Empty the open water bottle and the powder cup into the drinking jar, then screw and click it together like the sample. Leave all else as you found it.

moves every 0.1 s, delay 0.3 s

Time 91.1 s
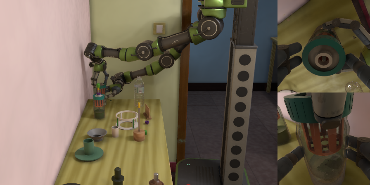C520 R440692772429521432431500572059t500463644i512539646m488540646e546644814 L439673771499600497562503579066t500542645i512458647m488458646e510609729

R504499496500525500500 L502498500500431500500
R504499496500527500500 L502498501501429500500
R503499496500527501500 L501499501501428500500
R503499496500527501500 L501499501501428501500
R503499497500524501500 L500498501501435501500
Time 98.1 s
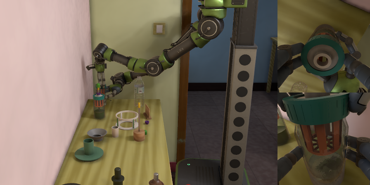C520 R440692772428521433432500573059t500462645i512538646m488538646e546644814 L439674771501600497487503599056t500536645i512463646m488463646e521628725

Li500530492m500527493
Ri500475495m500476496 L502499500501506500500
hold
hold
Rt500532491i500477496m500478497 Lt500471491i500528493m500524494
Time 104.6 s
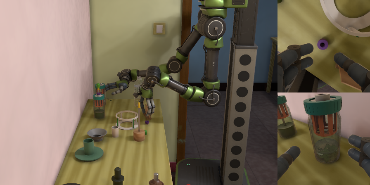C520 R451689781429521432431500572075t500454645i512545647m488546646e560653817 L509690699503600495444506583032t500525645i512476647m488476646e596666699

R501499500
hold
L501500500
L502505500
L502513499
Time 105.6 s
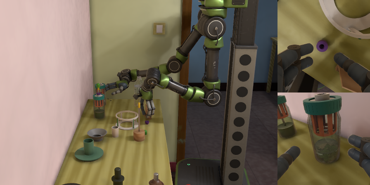C520 R450689781429521432431500572075t500454645i512545647m488546646e559653817 L509694699503600495444506583032t500525645i512476647m488476646e597666699

hold
hold
hold
hold
Lt500496500i500506499m500504500
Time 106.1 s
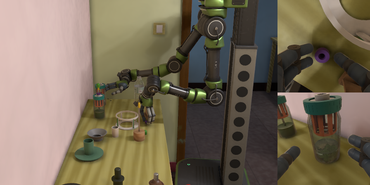C520 R450689781429521432431500572075t500454645i512545647m488546646e559653817 L509702699503600495444506583032t500525645i512476647m488476646e600666700

Li500506499
Lt500496500i500505500m500504500
Lt500496500i500504500m500504500
Lt500496500i500504500m500504500
Lt500496500i500505500m500504500
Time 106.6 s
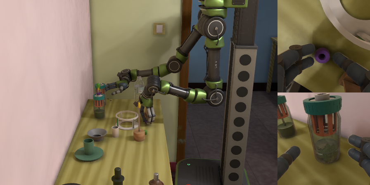C520 R450689781429521432431500572075t500454645i512545647m488546646e559653817 L509702699503600495444506583025t500521645i512480646m488479646e600666700

Lt500496500i500504500m500504500
Lt500501500i500499500m500504500
Lm500505500
Lt500497499i500503499m500501499
Lt500492498i500506499m500502499
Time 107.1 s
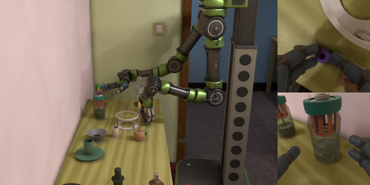C520 R450689781429521432431500572075t500454645i512545647m488546646e559653817 L509702699503600495444506583017t500517645i512484647m488484646e600666700

Lt500493498i500505499m500501499
Lt500496499
Lt500496499m500503499
Lt500495498i500505498m500504498
hold
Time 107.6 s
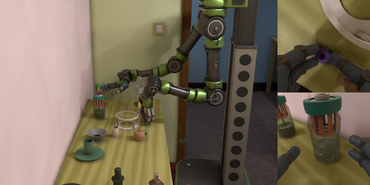C520 R450689781429521432431500572075t500454645i512545647m488546646e559653817 L509702699503600495444506583015t500516645i512484647m488484646e600666700

Lt500494498i500506498m500504499
hold
L501499500
L501493500
L500485501t500494498i500506498m500505498
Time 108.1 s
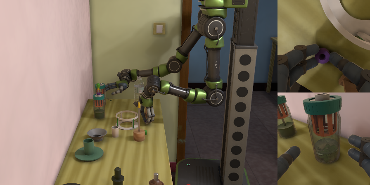C520 R450689781429521432431500572075t500454645i512545647m488546646e559653817 L509702699503600495444506583014t500516645i512485646m488485646e600666700

L496470507500499500500
L491457514500498500500
L485447522500497500500t500493498i500507498
L480442528500496500500
L474443534500496500500
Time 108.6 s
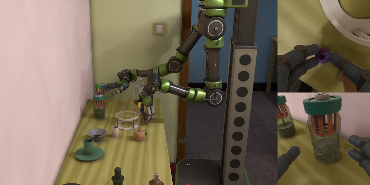C520 R450689781429521432431500572075t500454645i512545647m488546646e559653817 L508697700503600495444506582014t500516645i512485646m488485646e597666699

L469447538500496500500
L464453542500496500500
L460458545500496500500
L456464548501497500500
L453470549501497500500
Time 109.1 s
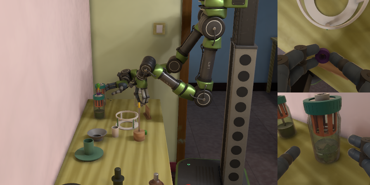C520 R450689781429521432431500572075t500454645i512545647m488546646e559653817 L499675712504600495440506579014t500516645i512485647m488485646e577665699

L451476550501497500500
L450480550
L449484550500497501500t500492497i500507497
L449488550
L448492550500498501500
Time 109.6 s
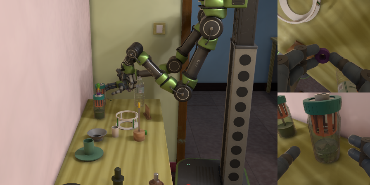C520 R450689781429521432431500572075t500454645i512545647m488546646e559653817 L482663729505600495436507577014t500516645i512485647m488485646e557660705

L447496550501498501500
L446500550501498501500
R501499500 L447503549501498501500
L450506546500497501500
L455509542
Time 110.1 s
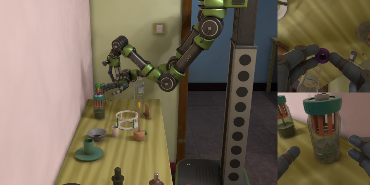C520 R450689781429521432431500572075t500454645i512545647m488546646e560653817 L461659750505600495434507575014t500516645i512485646m488485646e539649716

L464509533
L475508523501499502500
L486505512
L494502504501499501500
hold
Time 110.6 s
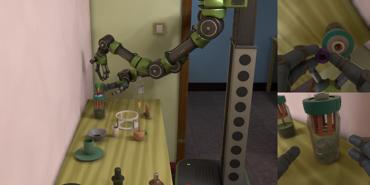C520 R450689782429521432431500572075t500454645i512545647m488546646e560653817 L441661768506600495432507573014t500516645i512485646m488485646e526634726

hold
L501500499
hold
hold
hold
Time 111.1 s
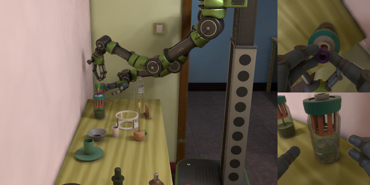C520 R450689782429521432431500572075t500454645i512545647m488546646e560653817 L438662771505600496431506572014t500516645i512485646m488485646e523631728

hold
L501499498
hold
hold
hold
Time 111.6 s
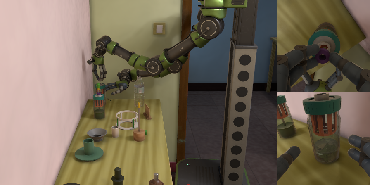C520 R450689782429521432431500572075t500454645i512545647m488546646e560653817 L438663771505600496431506572014t500516645i512485646m488485646e524631728

L501503500499500501500
L501506500
L502511501
L502513501
L502513500
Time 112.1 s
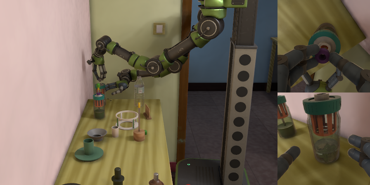C520 R450689782429521432431500572075t500454645i512545647m488546646e560653817 L437663771504600496431506572014t500516645i512485646m488485646e524631728

L501510500
hold
hold
hold
L501500499
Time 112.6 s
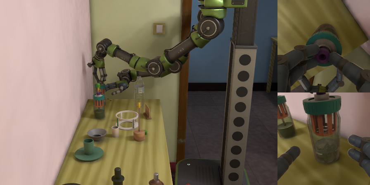C520 R450689782429521432431500572075t500454645i512545647m488546646e560653817 L438668771504600495431506572014t500516645i512485646m488485646e525632728

hold
hold
Lt500496499i500504499m500503499
Lt500500501i500500501m500500501
Lt500502500i500498500m500498500
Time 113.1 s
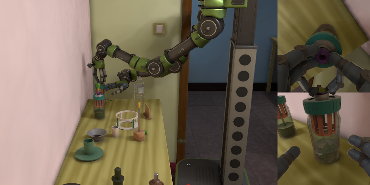C520 R450689782429521432431500572075t500454645i512545647m488546646e560653817 L438668771504600495431506572014t500516645i512485646m488485646e525632728

Lt500503500i500497500m500497500
Lt500503499i500497499m500497499
hold
Lt500502500i500498500m500498500
Lm500498501
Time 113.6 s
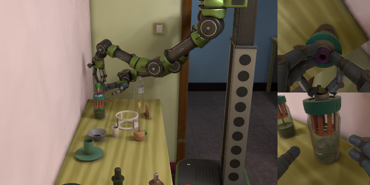C520 R450689782429521432431500572075t500454645i512545647m488546646e560653817 L438668771504600495431506572018t500518645i512483647m488483646e525632728

L501495500
L501489500t500501500i500499500
L503486497502500503500
L507486493506500506500
L511491489511500510500
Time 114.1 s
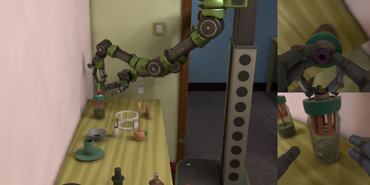C520 R450689782429521432431500572075t500454645i512545647m488546646e560653817 L438668771504600495431506572023t500521645i512480646m488480647e525632728

L513496486514500512500
L513501486514500512500
L511506489511500510500
L508510493508500507500
L504514496
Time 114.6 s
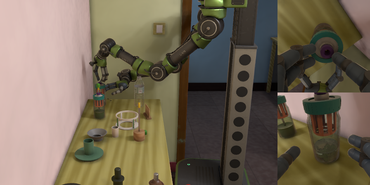C520 R450689782429521432431500572075t500454645i512545647m488546646e560653817 L440664769495600504431493572025t500521645i512480646m488480647e530640723

L502516498
L501517499
L502521499t500501501
L502525499
L502527499t500501502
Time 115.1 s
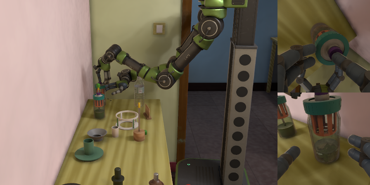C520 R451689782429521432431500572075t500454645i512545647m488546646e559653817 L442667767484597516432477570024t500521644i512480646m488480647e539648718

hold
Lt500501503
Lt500502504
hold
hold
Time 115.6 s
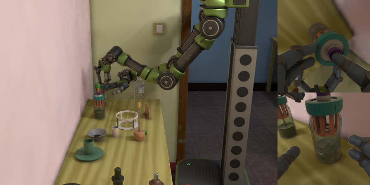C520 R451689781429520432431500572075t500454645i512545647m488546646e559653817 L442668767481596519433474570024t500521643i512480646m488480647e540649717

L502520499t500503505
L502514499
L502505499t500503504
L502496499t500500502
L503485497496501497500t500498501
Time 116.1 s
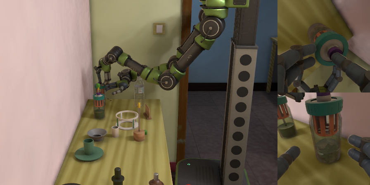C520 R451689781429520432431500572075t500454645i512545647m488546646e559653817 L442667767481596519433473569025t500522646i512480646m488480647e540649717

L506474491496501500500
L515469475495504507500t500497499
L525473458494506513500t500498498
L532482445492509517500t500498497
L535486440492510519500
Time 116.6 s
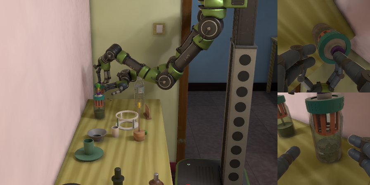C520 R450689782429521432431500572075t500454645i512545647m488546646e559653817 L442665766484597516433478571026t500523648i512480646m488480647e538648718

L537489439491511520500t500500499
L539490440491511520500
L542492441491512520500
L543493441491512520500
L545495442491512520500
